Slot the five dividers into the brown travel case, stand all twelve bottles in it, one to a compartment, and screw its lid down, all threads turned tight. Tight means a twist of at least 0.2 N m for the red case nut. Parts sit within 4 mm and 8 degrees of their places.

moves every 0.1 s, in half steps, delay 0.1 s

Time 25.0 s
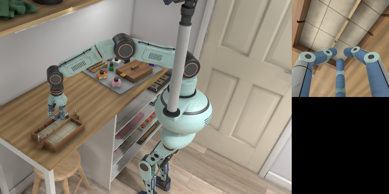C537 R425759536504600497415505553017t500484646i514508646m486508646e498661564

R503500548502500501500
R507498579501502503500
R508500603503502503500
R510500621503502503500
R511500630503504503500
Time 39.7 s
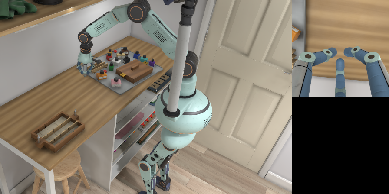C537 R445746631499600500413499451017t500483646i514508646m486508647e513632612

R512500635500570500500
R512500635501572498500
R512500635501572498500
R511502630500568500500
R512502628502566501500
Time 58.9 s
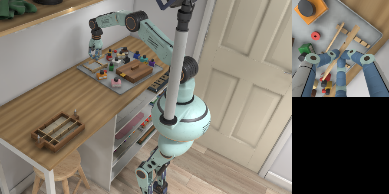C537 R450749678500600501417499556000t500490647i507505645m496505645e512651628

R482470389499470497500
R480486377499466497500
R480496371498462499500
R481500369498462499500
R480500371499464497500
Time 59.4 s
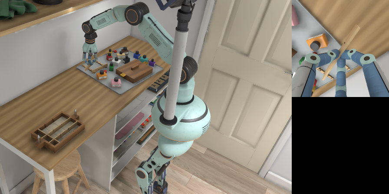C537 R445745645500600501403500526000t500490647i507505645m496505645e511636610

R478500370497464497500m515488488
R479500368496462499500
R479500368498462499500
R479500368498464499500
R481502369498464499500
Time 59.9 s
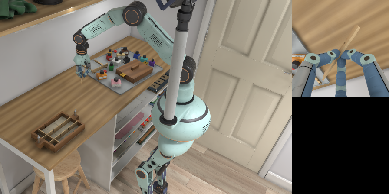C537 R440745609502600501400502491000t500490647i507505645m496505645e508631593

R480500371498462499500
R479500368496462499500
R479500368496462499500
R479500368498464499500
R481500369498464499500
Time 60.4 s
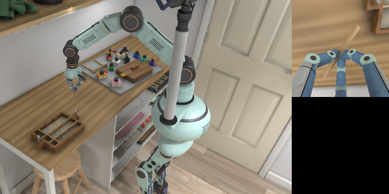C537 R434745572503600500410503456000t500490647i507505645m496505645e504633575

R480500371498464499500
R480502371496464499500
R478500370496462499500
R481500369498462499500t500518489m514488489
R483504380498466499500
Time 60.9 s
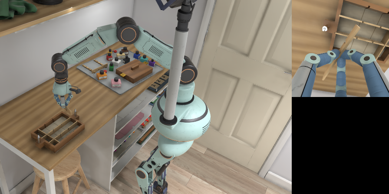C537 R429745536504600500431503428000t500491647i507505645m496505645e500641557

R483510396498470499500
R486526418497478501500
R491544439497484501500
R495552462497490501500
R497548486
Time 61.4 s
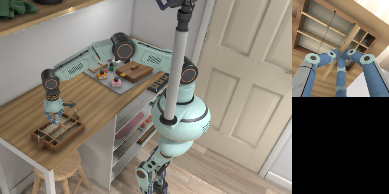C537 R426754516504600500447502415000t500491646i507505645m496505646e496654546

R499530497
R499512502500498500500
hold
R500500500
hold
R500502500500502500500
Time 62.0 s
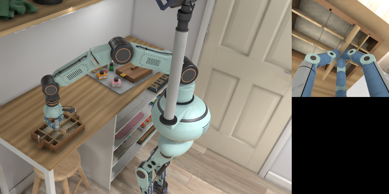C537 R426758515504600500448502415000t500491646i507505645m496505646e495657545

R501508503501502498500
R501510503503500499500
R501510503504500500500
R501510503503500499500t500519489m513488490
R500508500
